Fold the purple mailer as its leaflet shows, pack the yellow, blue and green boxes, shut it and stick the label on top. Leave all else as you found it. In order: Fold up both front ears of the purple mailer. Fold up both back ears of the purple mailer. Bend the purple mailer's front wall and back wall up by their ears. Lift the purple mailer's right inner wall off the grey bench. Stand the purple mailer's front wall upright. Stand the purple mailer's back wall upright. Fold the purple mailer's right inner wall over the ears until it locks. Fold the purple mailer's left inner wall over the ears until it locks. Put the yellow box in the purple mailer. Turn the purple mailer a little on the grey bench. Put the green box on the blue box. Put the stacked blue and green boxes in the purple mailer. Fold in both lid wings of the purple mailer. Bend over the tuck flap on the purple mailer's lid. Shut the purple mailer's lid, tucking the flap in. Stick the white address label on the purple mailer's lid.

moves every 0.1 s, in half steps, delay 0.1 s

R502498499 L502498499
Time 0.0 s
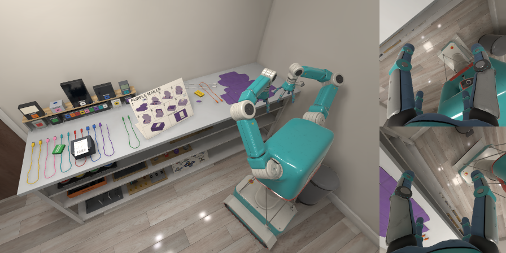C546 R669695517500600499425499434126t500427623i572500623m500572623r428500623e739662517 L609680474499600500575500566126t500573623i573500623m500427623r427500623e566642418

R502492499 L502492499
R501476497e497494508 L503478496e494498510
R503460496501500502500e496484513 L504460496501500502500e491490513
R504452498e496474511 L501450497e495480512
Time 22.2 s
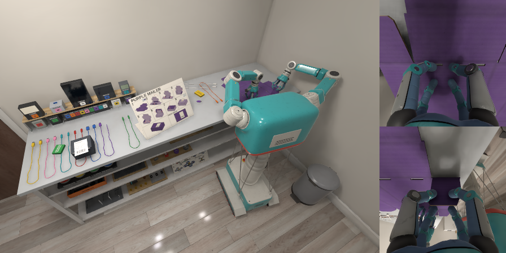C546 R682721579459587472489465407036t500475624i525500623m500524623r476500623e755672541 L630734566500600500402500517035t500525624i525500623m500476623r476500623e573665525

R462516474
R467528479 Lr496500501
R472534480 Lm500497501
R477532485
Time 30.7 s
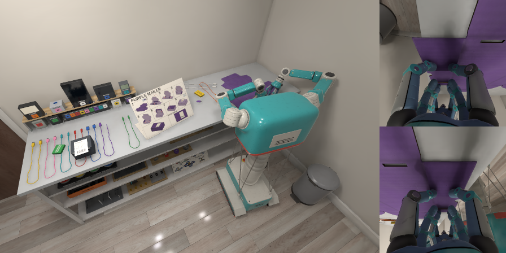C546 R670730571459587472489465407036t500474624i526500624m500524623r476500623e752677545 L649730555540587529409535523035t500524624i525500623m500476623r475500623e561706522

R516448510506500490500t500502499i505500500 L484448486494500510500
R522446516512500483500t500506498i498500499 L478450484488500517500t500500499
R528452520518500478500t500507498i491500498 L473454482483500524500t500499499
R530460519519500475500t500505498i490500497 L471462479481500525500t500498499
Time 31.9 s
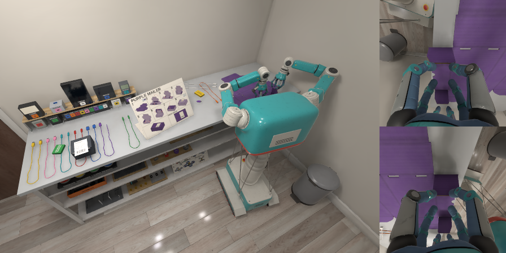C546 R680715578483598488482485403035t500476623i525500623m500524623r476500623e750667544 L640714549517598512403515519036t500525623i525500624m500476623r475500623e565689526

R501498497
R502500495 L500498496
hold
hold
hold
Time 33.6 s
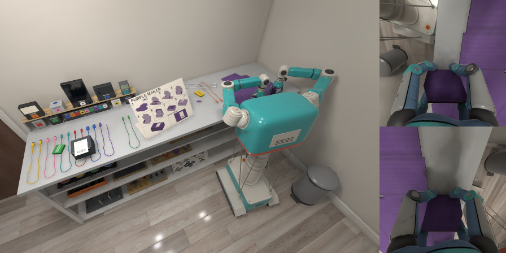C546 R684731578500600500482500402035t500476623i525500623m500524623r476500623e749672546 L637731545500600500402500517036t500525623i525500624m500476623r475500623e568685526

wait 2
Rt500504500i495500500m500495500r505500500 Lt500494500i494500500m500504501r506500500
hold
Rt500504500i495500500m500495500r505500500 Lt500494499i494500499m500505500
Rt500504500i494500500m500494500r506500500 Lt500494499i493500499m500506499r506500499
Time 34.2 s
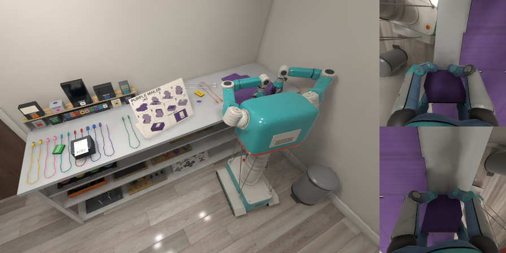C546 R684731578500600500481500402029t500479623i521500623m500521623r479500623e749672546 L637731545500600500402500517028t500520624i521500624m500478624r479500624e568685526

Rt500504500i494500500m500495500r505500500 Lt500495500i494500500m500506500r506500500
Rt500504500i494500500m500494500r506500500 Lt500496500i495500500m500506500r506500500
Rt500504501i494500500m500494500r506500500 Lt500496500i495500500m500505500r505500500
Rt500504501i494500500m500494500r506500500 Lt500495500i494500500m500506500r506500500
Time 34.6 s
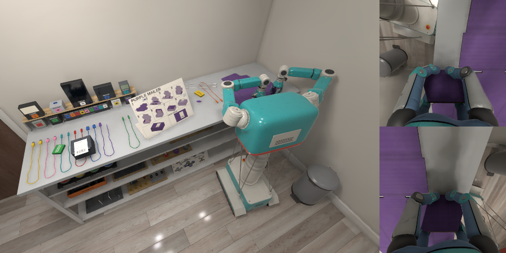C546 R684731578500600500481500402019t500483623i516500624m500515624r485500624e749672546 L637731545500600500402500517017t500515623i515500623m500484624r485500624e568685526

Rt500505500i494500499m500494499r506500499 Li494500500m500506500r506500500
Rt500506499i494500499m500494499r506500499 Lt500495500i494500500m500506500r506500500
Rt500506499i494500499m500494499r506500499 Lt500495500i494500499m500506499r506500499
Rt500505500i499500500m500499500r501500500 Lt500499500i498500499m500503499r502500499
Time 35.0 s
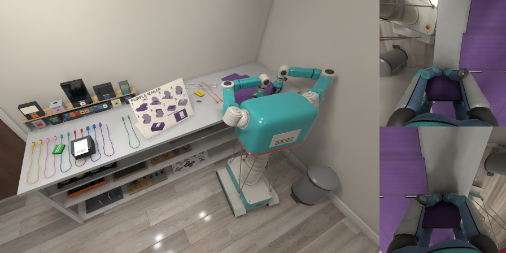C546 R684731578500600500481500402008t500489623i510500624m500510623r490500623e749672546 L637731545500600500402500517007t500510623i510500624m500489624r490500624e568685526

Rt500501499i496500498m500497498r503500498 Lt500496497i492500495m500508495r509500495
Rt500505496i490500494m500490494r510500494 Lt500492494i486500491m500514491r515500491
Rt500509494i484500490m500484490r516500490 Lt500489493i482500489m500517489r518500489
Rt500511494i483500490m500483490r517500490 Li484500490
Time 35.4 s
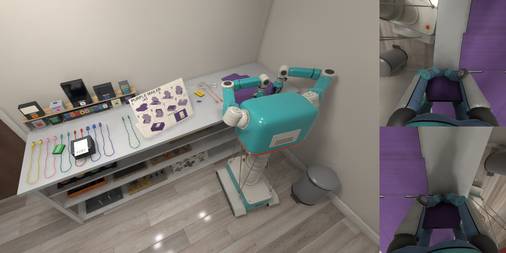C546 R684731578500600500481500402005t500491622i509500623m500509623r491500623e749672546 L637731545500600500402500517003t500509622i508500623m500492623r492500623e568685526

Lm500515491r516500490
Rt500509495
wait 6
R497496495 L496496496
R491498487500502500500 L487496493500502500500
R485498479500506500500 L480498488500506500500
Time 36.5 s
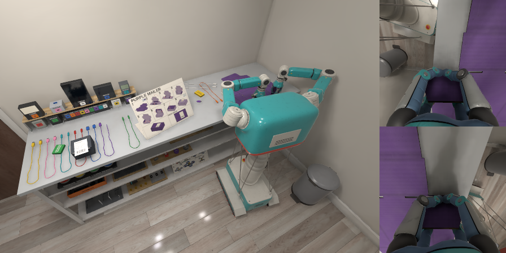C546 R684731578500600500481500402003t500492622i508500623m500508622r492500622e749672546 L637731545500600500402500518003t500508622i508500623m500492623r492500623e567685526

R479496472500508500500 L473498482500508500500
R476496465500508500500 L467498479500508500500
R475498463500508500500 L465496480500508500500
R476498465501508502500 L465496480500508500500
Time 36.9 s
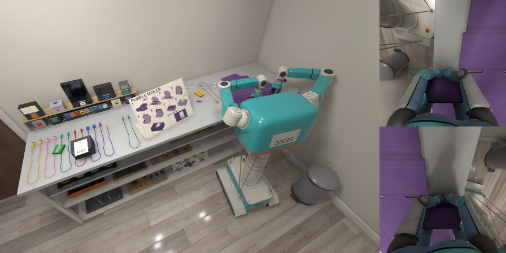C546 R679731572500600500476500403003t500492622i508500623m500508622r492500622e748672548 L631731542500600500403500523003t500508622i508500623m500492623r492500623e561686526

R474496466501508502500 L467496479500508500500
R476496470500508500500e486498512 L470498481498508501500
R480498474500508500500e485496510 L474498484498508501500
R487498479 L481498489
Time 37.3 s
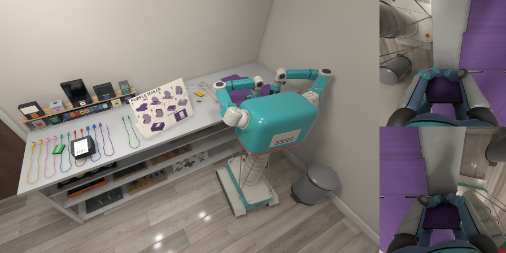C546 R674731565500600500470500404003t500492622i508500623m500508622r492500622e745672550 L624731538500600500404500529003t500508622i508500623m500492623r492500623e553686525

R494498488500502500500 L490498494
hold
hold
hold
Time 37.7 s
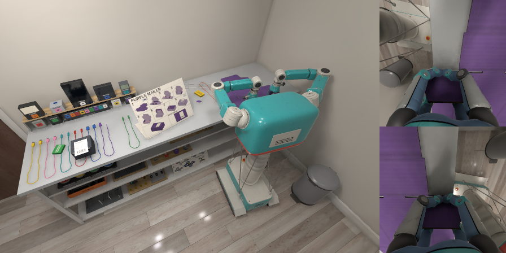C546 R672731563500600500468500405003t500492622i508500623m500508622r492500622e744672551 L621731536500600499405500531003t500508622i508500623m500492623r492500623e550686524

hold
Rt500505497i491500495m500491495r509500495 Lt500495497i491500495m500508496r509500495
Rt500501500i499500500m500499500r501500500 Lt500499500i499500500m500501500r501500500
Rt500499500i501500500m500501500r499500500 Lt500501500i501500500m500499500r499500500
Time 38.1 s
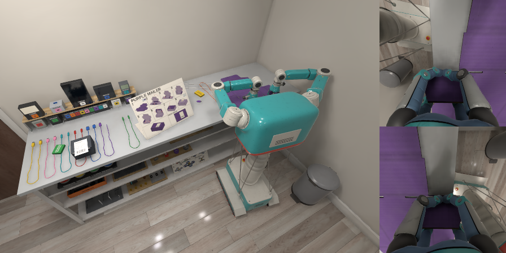C546 R672731563500600500468500405003t500491622i508500623m500508622r492500623e744672551 L621731536500600499405500531003t500508622i508500623m500492623r492500623e550687524

Rt500497500i502500500m500502500r498500500 Lt500503500i502500500m500498500r498500500
Rt500496499i503500499m500503499r497500499 Lt500504499i503500499m500497499r497500499
Rt500492500i508500500m500508500r492500500 Lt500508499i508500499m500492499r492500499
Rt500486500i516500499m500517499r483500499 Lt500515500i516500499m500484499r483500499
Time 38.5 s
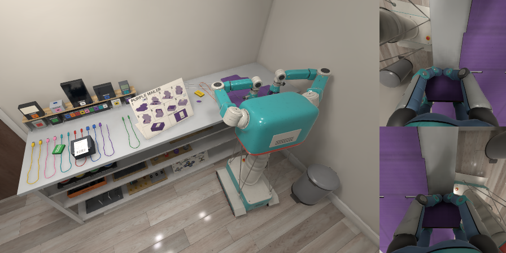C546 R672731563500600500468500405008t500488622i511500623m500510623r490500623e744672551 L621731536500600499405500531008t500511622i511500623m500489623r489500623e550687525

Rt500489501i515500500m500514500r486500500 Lt500511501i515500500m500487500r486500500
Ri509500500m500509500 Li510500501m500491501r491500501
Rr496500501 Lt500502501i504500501
Rm500501501r499500501 Li500500501
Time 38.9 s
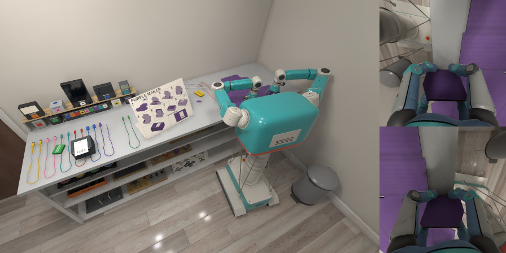C546 R672731563500600500468500405034t500476623i525500623m500524622r476500622e744672551 L621731536500600499405500531034t500524623i524500622m500477622r476500623e550686525

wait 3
R503492501 L501494497
R508480503 L501488497
R514468506 L500474500
R520458508 L498448501e496458502
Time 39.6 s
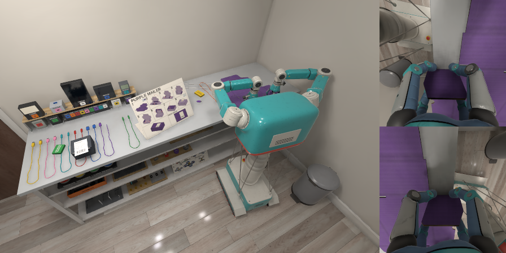C546 R673729563500600500468500405036t500476623i525500623m500525623r475500623e744671550 L621730536500600499405500531036t500525623i525500623m500475623r475500623e550686525

R522448512 L495432503502500499500e491440500
R518440513 L485430505503500496500e482446496
R512446528497500504500 L462444513504500494500
R504460561494500510500 L428466525506500490500
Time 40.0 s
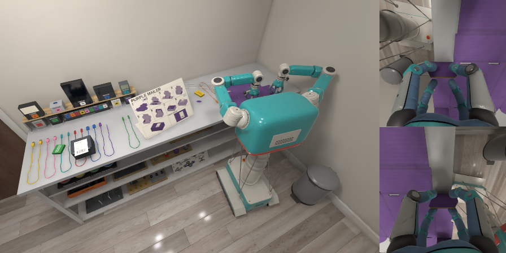C546 R677719566500600500468500405036t500476623i525500623m500525623r475500623e747667547 L620717537501600500405501531036t500525623i525500623m500475623r475500623e548676524

R496482589493500513500 L410492543505500488500
R481506604495500512500 L414512564505500488500
R470526609496500511500 L424526581504500491500
R466536609497500508500 L431536589504500494500
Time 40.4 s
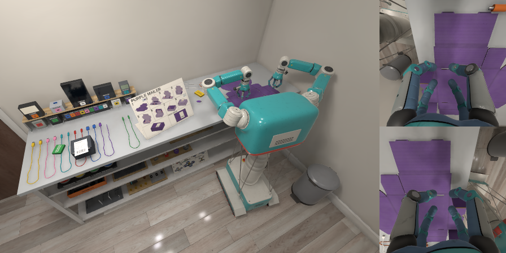C546 R675715584491599495468493405036t500476623i525500623m500525623r475500623e743668551 L602715547510599505405508531036t500525623i525500623m500475623r475500623e531677519

R462540611498500505500 L433542594504500496500
R461540609499500503500 L436542595503500496500
R464540597500502504500 L444542584503500496500
R473544570 L462544562
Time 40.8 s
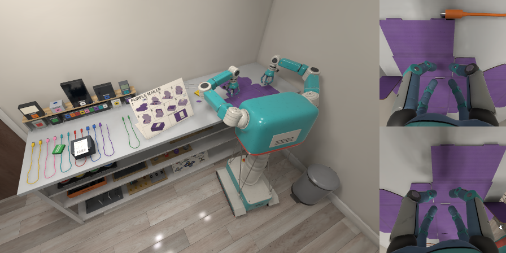C546 R667724608486599492469488406036t500476623i525500623m500525623r475500623e726676561 L588724568514599506406512531036t500525623i525500623m500475623r475500623e527683516

R483542542 L478542536
R492534515 L491532513502500499500
R496522502 L501520502
R499510498 L504508498
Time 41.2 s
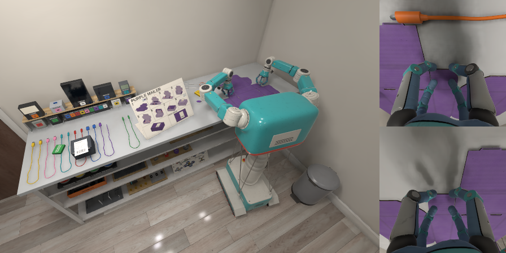C546 R663733619485599492468488406036t500476623i525500623m500525623r475500623e715681565 L581733577516599507406513531036t500525623i525500623m500475623r475500623e528688517

Lt500501500
L503506496500500500500
Li501500500
Rt500499500
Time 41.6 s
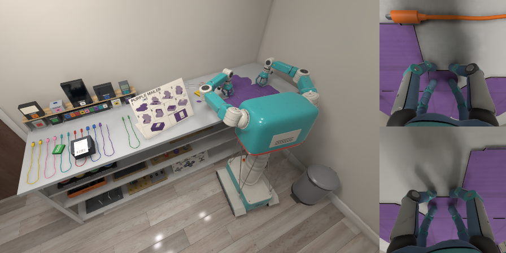C546 R663735619485599493468488406036t500476623i525500623m500525623r475500623e715682565 L582733578515599508406512531035t500524623i524500623m500475623r475500623e528688517

hold
Lt500502501
R500500500500498500500
R501502502
Li502500501
R499504503t500498501i500500501 Lt500502502
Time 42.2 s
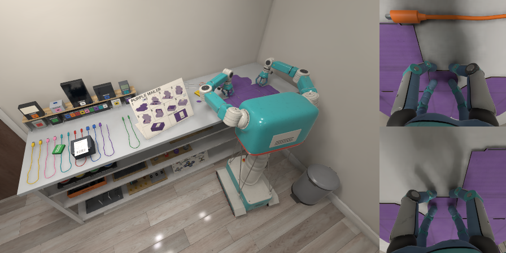C546 R663735619485599493469488406035t500476623i525500622m500525623r475500623e715682565 L582733578515599508406512531035t500524622i524500623m500475623r475500623e528688517

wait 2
Lt500503501
Rt500497501i501500501 Lt500503501
R499504498 L504506498
R496504497 L506506499
